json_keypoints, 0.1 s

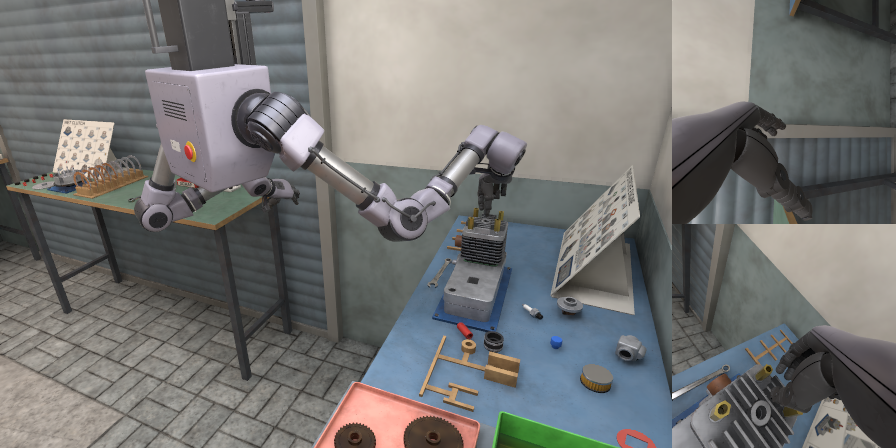R 584 -405 210, 0 0 -100, 74 67 0, 19, tips 15 30 125, 22 65 126, 5 64 125, -11 40 66, -27 38 60. L 346 281 110, 24 63 -74, -96 26 -9, 96, tips 15 12 123, 26 -105 124, 5 -106 125, -16 -106 122, -40 -102 103. Base. Camera -464 -997 707, 58 70 -42, 75 -66 -6
{"right": {"points": [583.4, -405.2, 329.7, 569.1, -418.1, 209.7, 598.4, -391.8, 209.8], "thumb": [15.1, 30.1, 124.7], "index": [22.1, 65.0, 125.7], "middle": [5.0, 64.0, 125.4], "ring": [-11.3, 39.8, 65.6], "little": [-27.1, 37.9, 59.6]}, "left": {"points": [317.0, 205.0, 198.7, 290.0, 296.0, 105.2, 401.4, 265.5, 115.2], "thumb": [15.0, 12.0, 123.1], "index": [25.9, -105.4, 124.4], "middle": [5.0, -106.2, 125.3], "ring": [-16.1, -106.3, 121.7], "little": [-39.7, -102.0, 103.2]}, "base": [0.0, 0.0, 0.000]}

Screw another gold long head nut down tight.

{"right": {"points": [581.6, -376.6, 328.9, 567.4, -389.5, 208.8, 596.3, -363.6, 208.9], "thumb": [15.6, 30.0, 124.4], "index": [22.1, 63.9, 125.5], "middle": [5.0, 63.2, 125.1], "ring": [-11.6, 40.0, 65.4], "little": [-27.5, 38.3, 59.0]}, "left": {"points": [315.8, 205.9, 198.5, 288.6, 297.0, 105.1, 400.1, 266.5, 114.9]}, "base": [-0.2, 0.0, 0.000]}
